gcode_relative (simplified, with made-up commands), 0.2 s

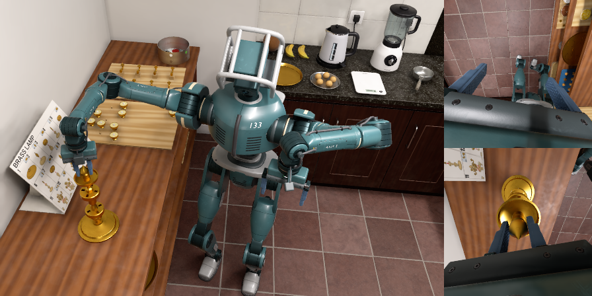R 437 -463 321, 0 0 -100, -56 83 0, 32. L 382 229 443, 0 0 -100, 0 -100 0, 110. Base. Camera 1236 303 1407, -69 -23 -68, -35 94 4

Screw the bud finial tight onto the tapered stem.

T1 G91 G1 X0.0 Y0.0 Z0.0 A0.0 B0.0 C0.0 S41.7
